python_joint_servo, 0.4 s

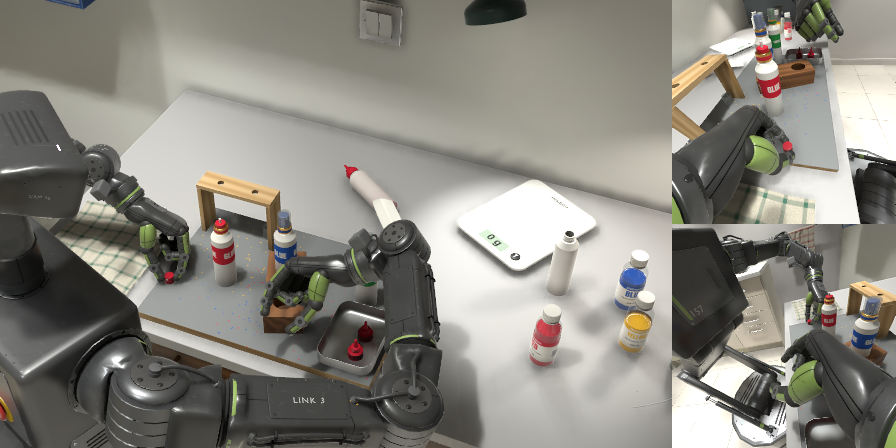R joints 73 41 -74 88 139 -94 -26, 343 -118 120, -78 0 -63, -4 100 4, 23, tips 16 20 124, 15 74 126, 6 43 74, -10 40 66, -21 39 59. L joints 84 76 -102 127 106 -36 5, 329 156 32, -33 -38 -86, -75 66 -1, 2, tips 16 -35 124, 15 -61 125, 7 -43 73, -10 -40 65, -21 -39 58. Torso joints 271. Base. Camera -291 -846 1187, 53 51 -67, 69 -72 0
right.servo_j([1.274, 0.713, -1.289, 1.528, 2.420, -1.644, -0.451])
right.gripper.move(0.023)
right.move_thumb(0.016, 0.020, 0.124)
right.move_index(0.015, 0.074, 0.126)
right.move_middle(0.006, 0.043, 0.074)
right.move_ring(-0.010, 0.040, 0.066)
right.move_little(-0.021, 0.039, 0.059)
left.servo_j([1.460, 1.328, -1.775, 2.221, 1.842, -0.623, 0.086])
left.gripper.move(0.002)
left.move_thumb(0.016, -0.035, 0.124)
left.move_index(0.015, -0.061, 0.125)
left.move_middle(0.007, -0.043, 0.073)
left.move_ring(-0.010, -0.040, 0.065)
left.move_little(-0.021, -0.039, 0.058)
torso.move(0.271)
base.move(0.000, 0.000, 0.000)

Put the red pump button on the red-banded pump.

right.move_middle(0.006, 0.044, 0.074)
right.move_ring(-0.010, 0.040, 0.065)
left.servo_j([1.536, 1.318, -1.685, 2.190, 1.953, -0.750, 0.099])
left.gripper.move(0.000)
left.move_thumb(0.016, -0.040, 0.123)
left.move_index(0.016, -0.055, 0.124)
left.move_middle(0.007, -0.043, 0.069)
left.move_ring(-0.010, -0.040, 0.061)
left.move_little(-0.021, -0.039, 0.055)
